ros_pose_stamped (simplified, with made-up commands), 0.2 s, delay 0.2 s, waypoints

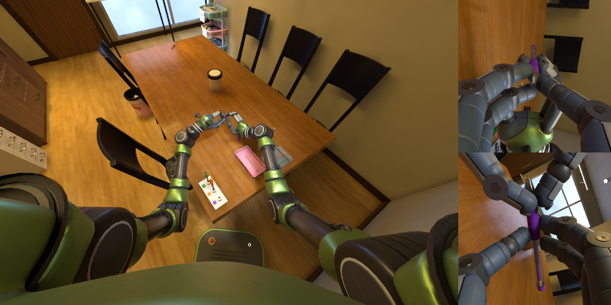R 732 67 133, 69 72 10, 19 -30 93, 5, tips 0 -11 145, 12 11 146, -12 10 146. L 702 95 150, 70 -63 -33, 19 -28 94, 0, tips 0 9 145, 12 -11 147, -12 -5 145. Base. Camera 104 7 741, 54 5 -84, 9 -100 0
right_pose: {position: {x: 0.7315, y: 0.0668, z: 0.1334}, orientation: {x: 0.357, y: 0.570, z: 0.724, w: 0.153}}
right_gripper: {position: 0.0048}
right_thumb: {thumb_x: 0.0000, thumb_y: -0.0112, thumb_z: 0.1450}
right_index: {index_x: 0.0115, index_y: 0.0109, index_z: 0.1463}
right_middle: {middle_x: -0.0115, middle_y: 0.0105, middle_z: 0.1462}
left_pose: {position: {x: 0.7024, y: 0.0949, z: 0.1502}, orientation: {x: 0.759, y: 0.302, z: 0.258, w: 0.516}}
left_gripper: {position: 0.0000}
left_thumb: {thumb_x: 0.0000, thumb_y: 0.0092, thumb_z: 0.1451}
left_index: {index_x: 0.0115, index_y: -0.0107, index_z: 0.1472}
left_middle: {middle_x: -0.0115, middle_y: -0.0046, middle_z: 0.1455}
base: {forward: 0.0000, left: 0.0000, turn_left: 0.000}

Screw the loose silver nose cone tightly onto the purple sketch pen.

right_pose: {position: {x: 0.7314, y: 0.0675, z: 0.1344}, orientation: {x: 0.357, y: 0.570, z: 0.724, w: 0.154}}
right_gripper: {position: 0.0000}
right_thumb: {thumb_x: 0.0000, thumb_y: 0.0043, thumb_z: 0.1381}
right_index: {index_x: 0.0115, index_y: -0.0018, index_z: 0.1409}
right_middle: {middle_x: -0.0115, middle_y: -0.0009, middle_z: 0.1410}
left_pose: {position: {x: 0.7020, y: 0.0959, z: 0.1466}, orientation: {x: 0.812, y: 0.090, z: 0.382, w: 0.433}}
left_gripper: {position: 0.0001}
left_thumb: {thumb_x: 0.0000, thumb_y: 0.0068, thumb_z: 0.1440}
left_index: {index_x: 0.0115, index_y: -0.0039, index_z: 0.1450}
left_middle: {middle_x: -0.0115, middle_y: -0.0057, middle_z: 0.1455}
base: {forward: 0.0004, left: -0.0005, turn_left: 0.000}
